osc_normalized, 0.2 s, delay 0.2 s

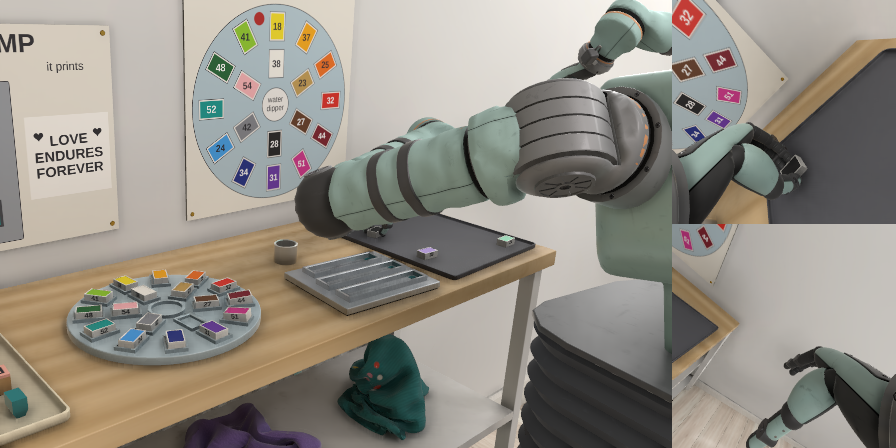R 506 -269 1009, 0 0 -100, 100 0 0, 81, tips 13 -10 103, 18 89 104, 3 90 105. L 567 101 819, 4 1 -100, -94 -33 -4, 14, tips 13 -26 104, 17 -53 105, 3 -53 105. Base. Camera -345 805 1199, 79 -53 -31, -55 -84 5

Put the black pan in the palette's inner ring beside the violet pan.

[0.000, 0.000, 0.000, 0.000, 0.000, 0.000, -1.00, 0.000, 0.000, 0.000, 0.000, 0.000, 0.000, 0.000, 0.000, 0.000, -0.006, 0.005, 0.059, 0.000, 0.000, 0.000, 1.00, 0.000, 0.000, 0.000, 0.000, 0.000, 0.000, 0.000, 0.000, 0.000, 0.000, 0.000, 0.000]
